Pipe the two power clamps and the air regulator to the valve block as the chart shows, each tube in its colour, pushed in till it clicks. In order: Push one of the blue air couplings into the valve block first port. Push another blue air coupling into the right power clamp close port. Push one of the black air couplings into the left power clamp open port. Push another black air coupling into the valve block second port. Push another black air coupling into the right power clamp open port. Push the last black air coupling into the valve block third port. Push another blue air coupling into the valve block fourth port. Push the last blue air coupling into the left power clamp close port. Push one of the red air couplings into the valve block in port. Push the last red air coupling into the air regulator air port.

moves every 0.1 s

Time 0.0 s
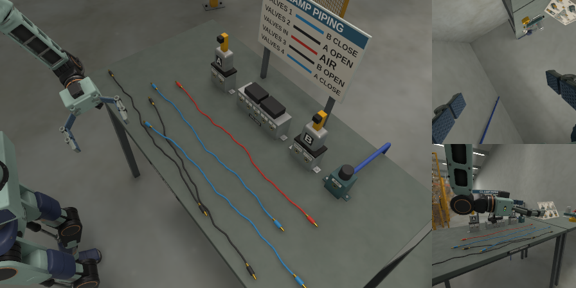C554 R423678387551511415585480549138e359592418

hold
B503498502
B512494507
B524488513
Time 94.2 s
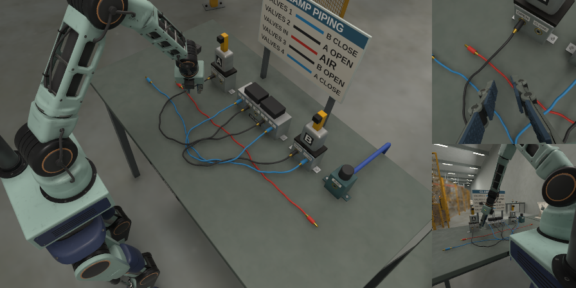C554 R476724479500591541600500499029e440592407

R457503531500482500500e491505516
R458502530500482500500e493506515
R457502530501482501500e493507516
R457502530501482501500
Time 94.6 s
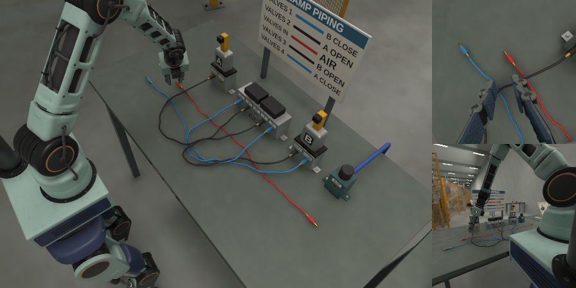C554 R457725493489591540596500527029e436594414

R457504530500482500500
R459505530500482500500
R461510529501483501500
R465520529501484501500
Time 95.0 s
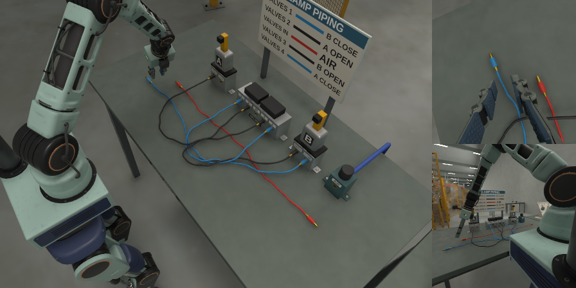C554 R440729506478591536586501551029e433600423

R472528525501487500500
R482529519501493500500
R489523512
R497511505
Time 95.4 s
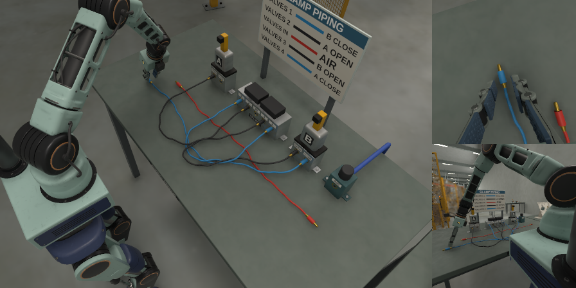C554 R432740513475591533580501559029e434611432

R499503501
hold
hold
R497507502500498500500
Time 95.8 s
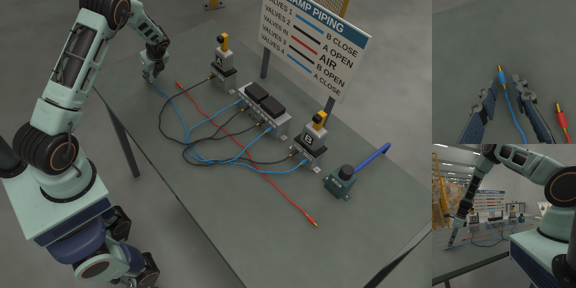C554 R432740513475591534581500559029e434611433

R494514504500496500500
R494515505
R496511504
R498507502
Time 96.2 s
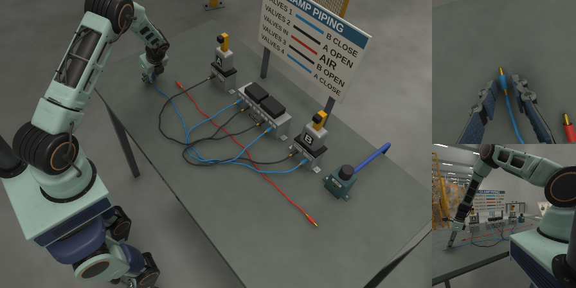C554 R430746515474591533578500562029e435616436

R500504500
hold
hold
R500503500500500500490
R500503500500500500490
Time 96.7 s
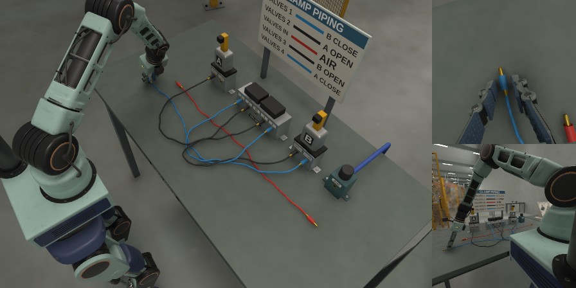C554 R430746515474590533578500562029e435616436

R500503500500500500490
R501503500500500500479
hold
hold
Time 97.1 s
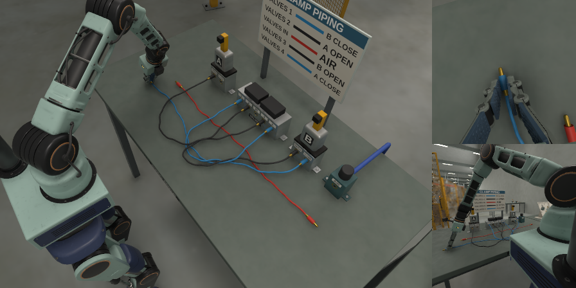C554 R430746515473590534578500562013e436617436

hold
R500502499
hold
hold
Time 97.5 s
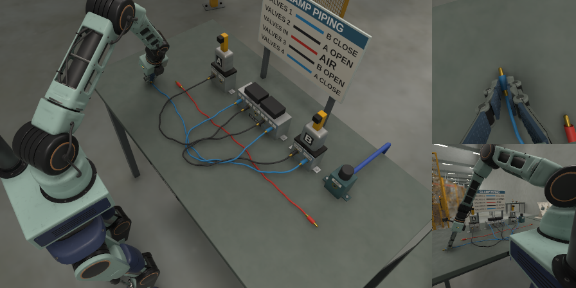C554 R430746515474590534578500562012e436617436

R501486499499502500500
R501471499499504500500e485478492
R502465499500509500500e481472489
R503469498500515500500e482474488
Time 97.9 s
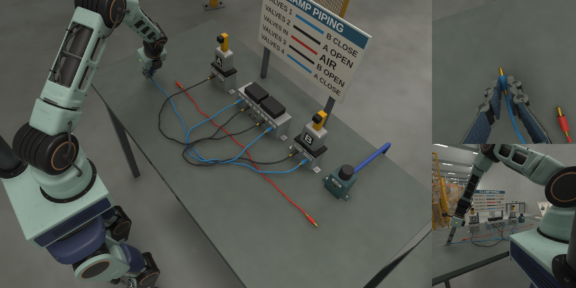C554 R431737515476590535583500556012e431609432

R508473497500517500500
R512476495499517500500
R516479494500518500500
R519483492500518500500
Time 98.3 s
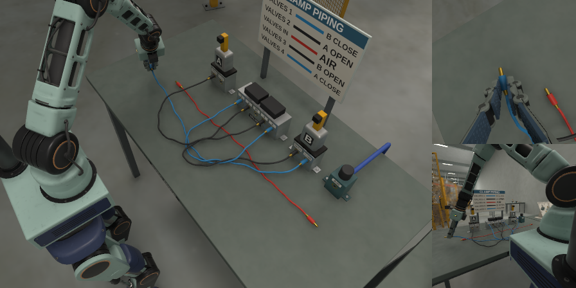C554 R436726513486590541595500532012e424599427

R522488490499517500500
R524492490499517500500
R525496490500517500500
R526498489500517499500
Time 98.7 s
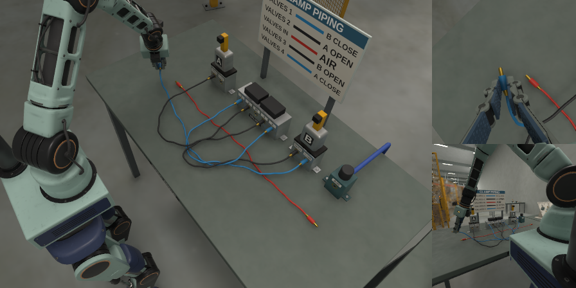C554 R446722508497590543600501506012e421595423

R527499489500518499500
R525500488499518500500
R526500488499518500500
R526500489500517500500
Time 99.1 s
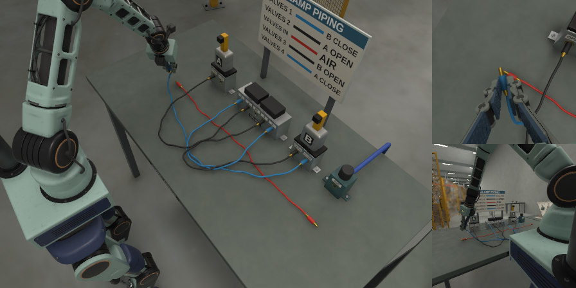C554 R457721503509591541598500479012e419594423

R525500489500517499500
R526500488500518499500
R525500489500518500500
R526501489499517500500
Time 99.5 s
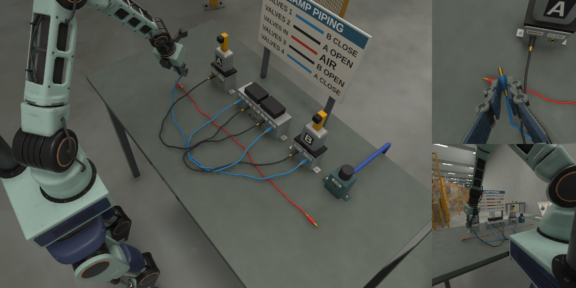C554 R468721498520590538589500454012e415595425

R526501490499517500500e484509514
R525502490500517499500
R525506491500518499500
R525510493500517499500
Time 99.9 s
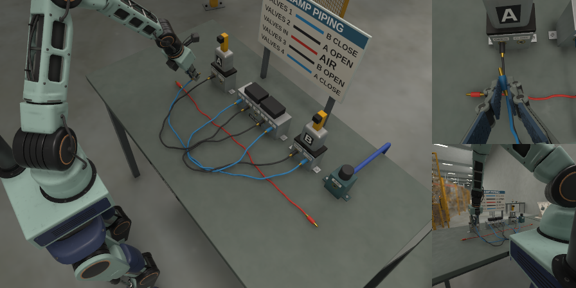C554 R480722494529590531573500432012e410599431

R524520498500516500500
R521527503500513499500
R519528507500507499500
R516522510
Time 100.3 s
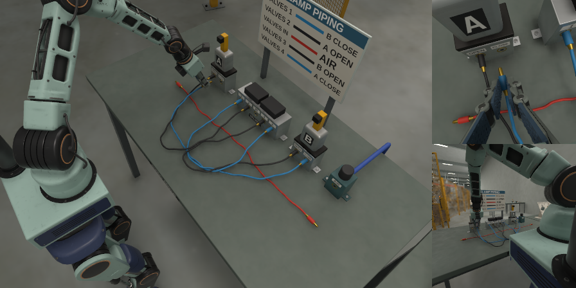C554 R489733494535590525560499420012e411611440

R510511507
R503503502500500500500
R499499500
hold
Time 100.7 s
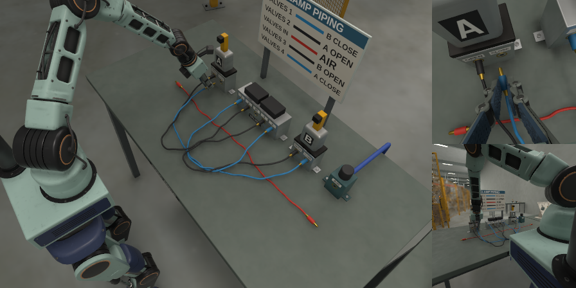C554 R492736496535590525559499420012e413614442

hold
hold
R507499500
R514499499
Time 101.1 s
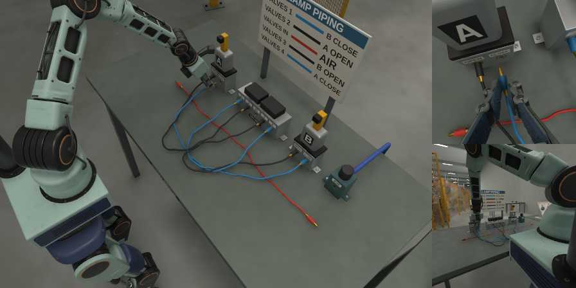C554 R494735496535590525559499420012e414614442

R514500501
R510500504
R506499505
R506500504
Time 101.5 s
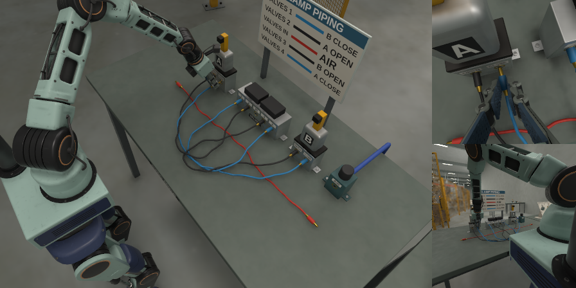C554 R498735498535591525560499420012e417616443

R507499505501500499500
R507499505
R505499504501500499500
hold
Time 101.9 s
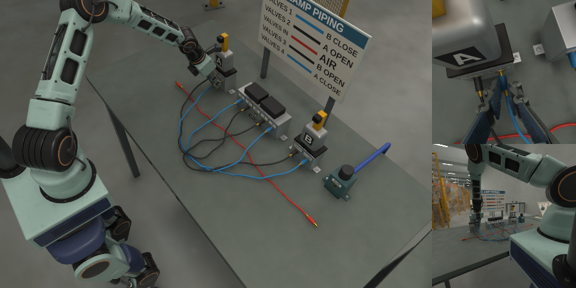C554 R499735499535590525560499420012e418617443

R503499502
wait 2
R503499502
R505499504501500499500
R508498506501500498500
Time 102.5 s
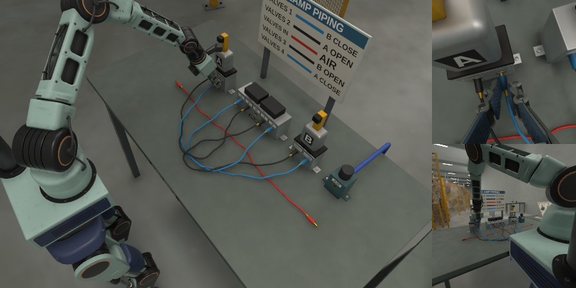C554 R500735499535590525560500420012e418618443

R511498508502500497500
R513497510503500496500
R515497511
R513497509
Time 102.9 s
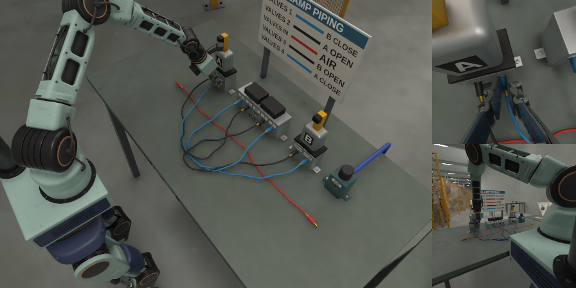C554 R501736500535590526560499420012e419619444

R512497509
R508498506502500498500
R504499502501500499500
R501500500500500500500
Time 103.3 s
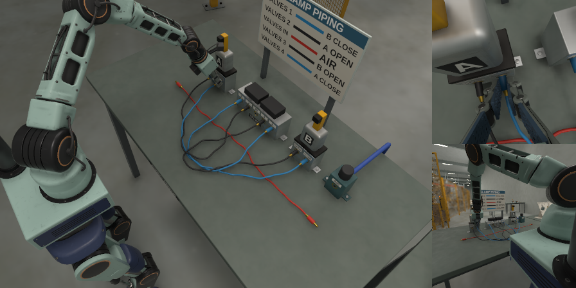C554 R501735500535590525560500420012e419619443

R500500499
hold
R500500499
hold
hold
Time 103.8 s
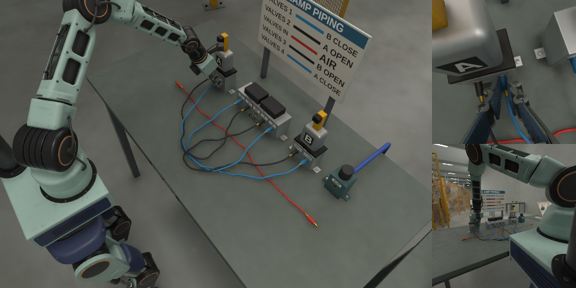C554 R501735500535590526560500420012e419618443

R499500499499500501517
hold
hold
R500500500
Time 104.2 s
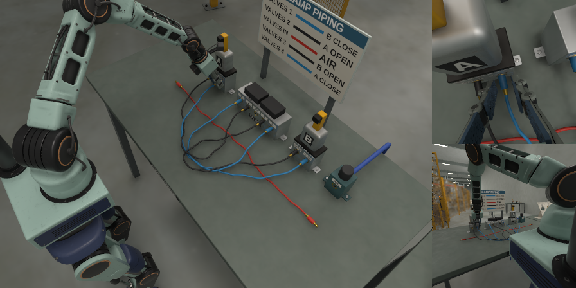C554 R501736500534591525560500420030e419618443

R497492498e492495499
R491477494
R483469492500497500500
R480473493500491500500
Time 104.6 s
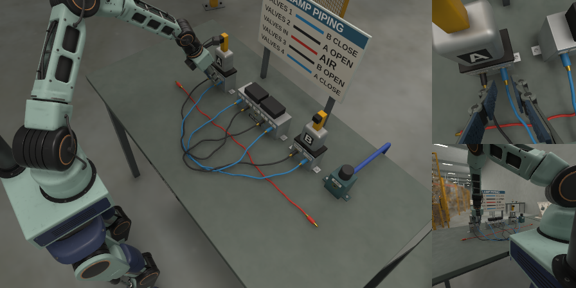C554 R496726497533590526563500422029e414612440

R481483496500485500500
R485491499500482500500
R487496501499481500500
R488498501500481500500
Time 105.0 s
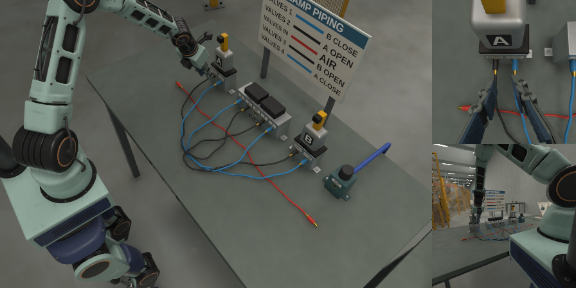C554 R489722497526590534581499442029e418602431

R487500501500481501500
R488500502500482501500
R487502502500481500500
R487503502500481500500
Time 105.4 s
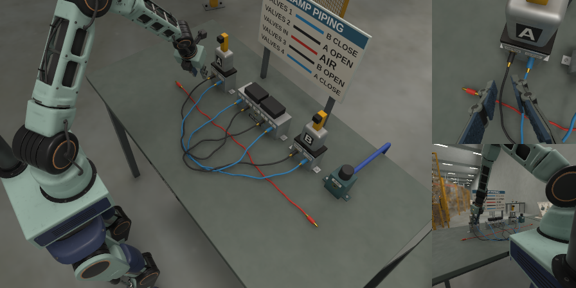C554 R483723498515591540595499467029e427599425

R488503502500482501500
R488503503500482501500e515502494
R489504502500481501500e514504496
R489505502500481501500
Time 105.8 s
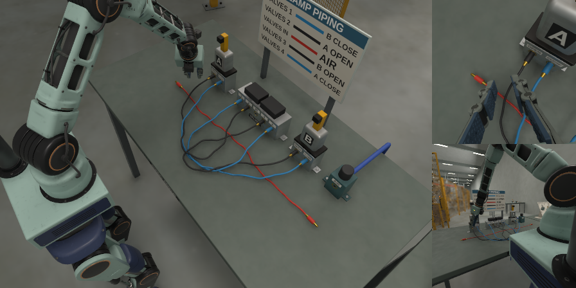C554 R478724499502591542600500495029e434599422

R489506503500481500500
R489506504500482500500
R489506504500482501500
R490507503500482501500
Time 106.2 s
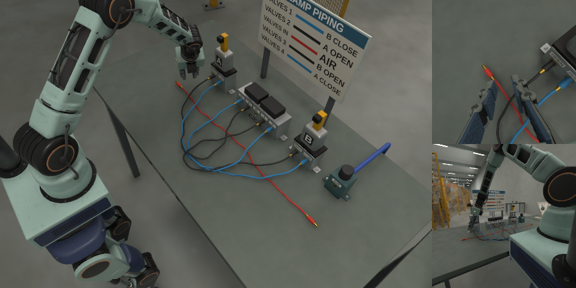C554 R473727500490591541597500523029e439603421

R491508503501481500500
R491508504501481500500
R491510505500482500500
R490513506500482500500
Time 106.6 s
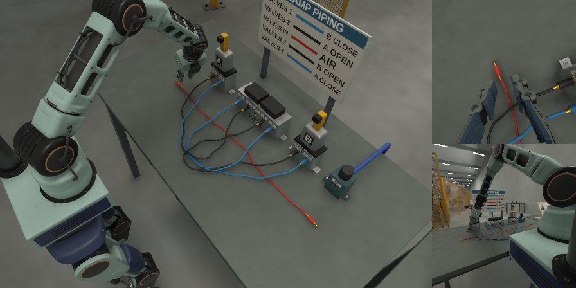C554 R469731502479591536587500550029e445608423

R489518508500485501500
R489524510500492500500
R491521509500497500500
R495510505
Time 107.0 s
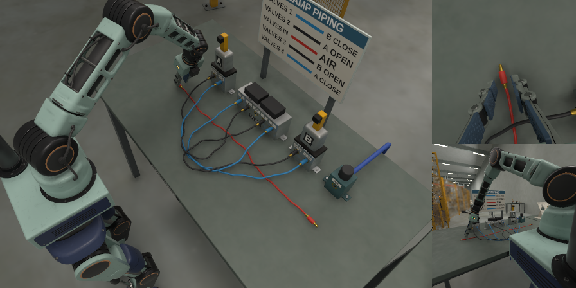C554 R465740506474591533580501560029e447616428

hold
hold
hold
hold
R498508502
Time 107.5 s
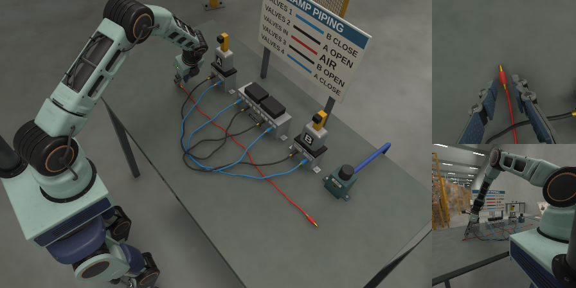C554 R465740506474591534580501560029e448617428

R495515504501500500500
R495515505
R498510503
R498507502
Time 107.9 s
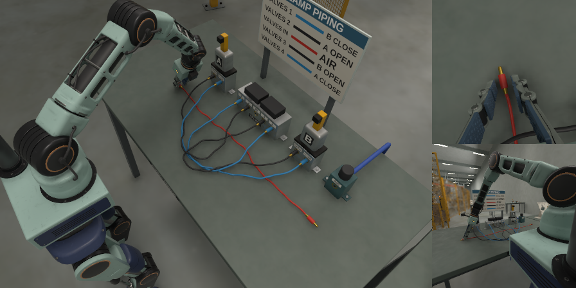C554 R463746508474590534580500560029e449621430

R499505501
hold
R500503500500500500490
R500503500500500500490
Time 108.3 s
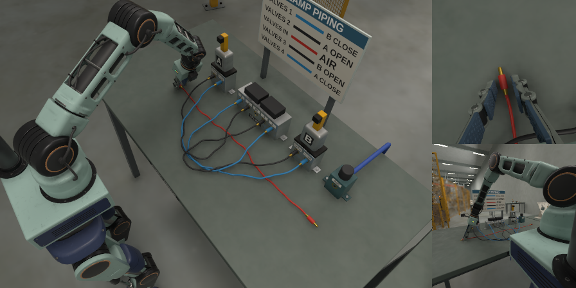C554 R463746508474590535580500560028e449621430

R500503500500500500490
R500502500500500500480
hold
hold
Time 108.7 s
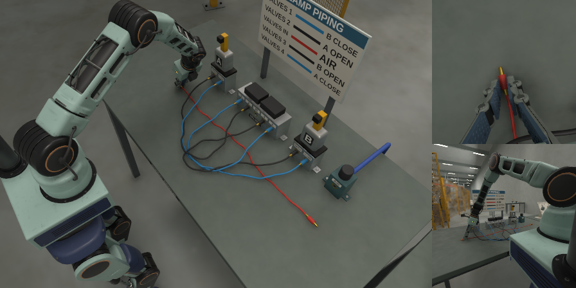C554 R463746508474590535580500560013e449621430

R500502500
hold
hold
hold
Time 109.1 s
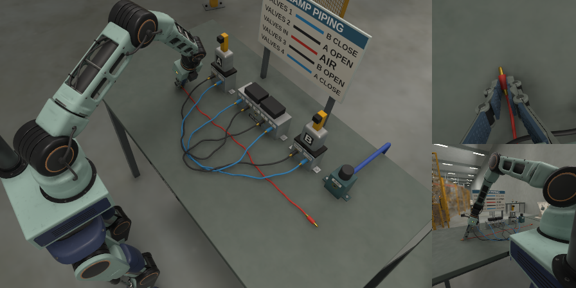C554 R463746508474590535580500560012e449621430

R500485500499502500500e490487499
R500468499499505500500e485475494
R502458497500510499500e483467488
R506461493500515500500e482466485
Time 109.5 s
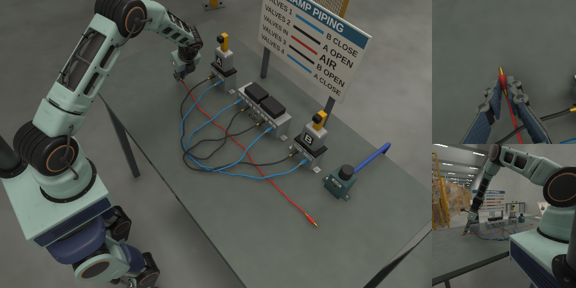C554 R464733507479590537586499550012e444612427

R512466487500518501500
R517473482500519501500
R522481476499519500500
R524489474499518500500
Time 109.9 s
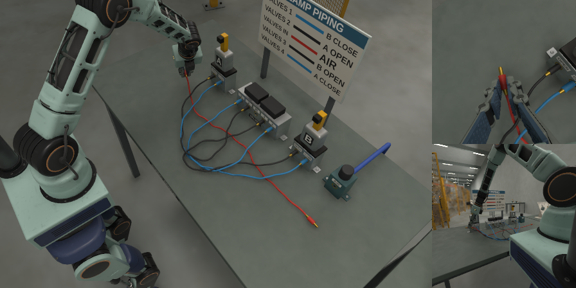C554 R472723498490590542597500524012e439600419

R525495473500518500500
R527498471499519500500
R527499470499519500500
R526500470499519500500
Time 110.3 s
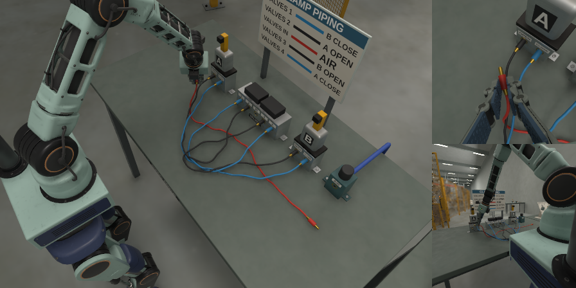C554 R483722485502590543600500495012e439595413

R526500470499519500500
R526500471499518500500
R526500472500518500500e498495493
R526499471500518499500e498496495
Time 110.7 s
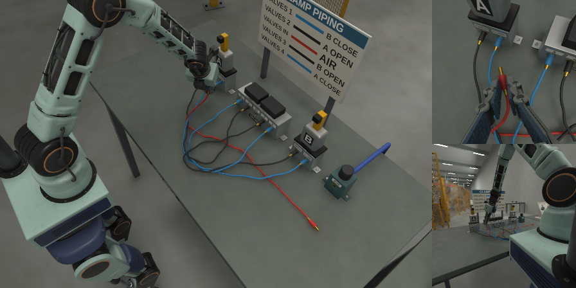C554 R494722472514590540594500467012e439592409

R526500471499518499500e499496495
R526499471499518500500e499497497
R526500471500519500500e499499499
R526500472500519500500e499500501
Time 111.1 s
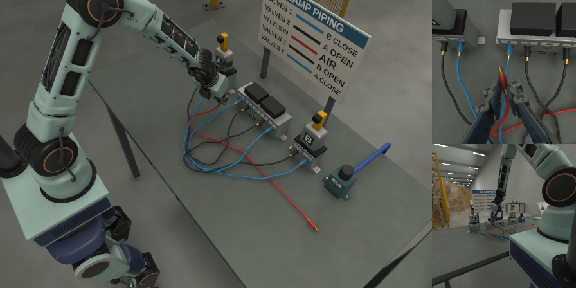C554 R506721459525590535581500441012e439591407

R527503473500518499500e501503503
R527508475500518499500
R526520482500517500500
R525529491499514500500
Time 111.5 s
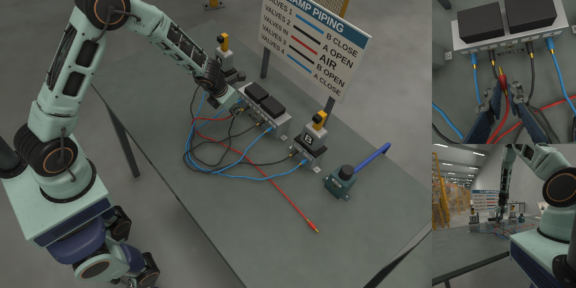C554 R517727450533590527563500422012e441594409

R522531503499508499500
R517524510
R510513507
hold
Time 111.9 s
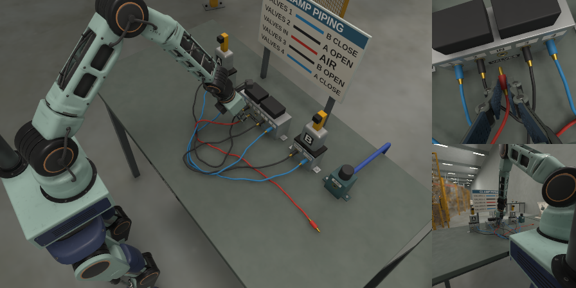C554 R524736452535590525559499420012e448604415

R500499501
hold
hold
hold
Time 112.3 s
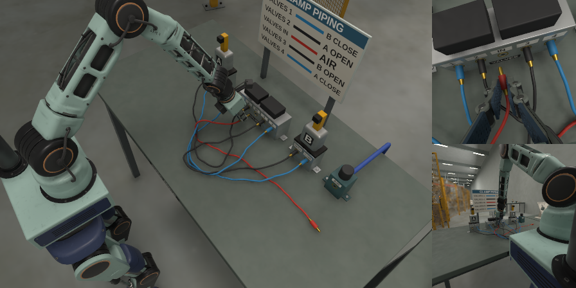C554 R523736453535590525559499420012e448603415

R507499498
R514499498
R514500500
R509500504501500500500
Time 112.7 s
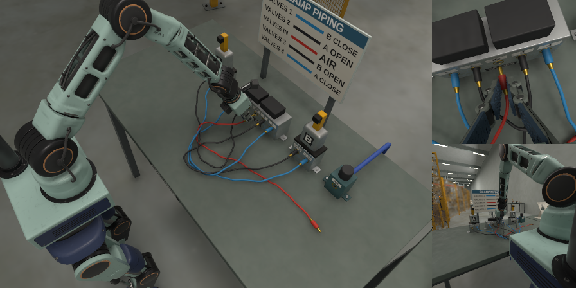C554 R528736452535590525560499420012e450605415

R507500506
R506500505
R506499505
R506499505500500499500
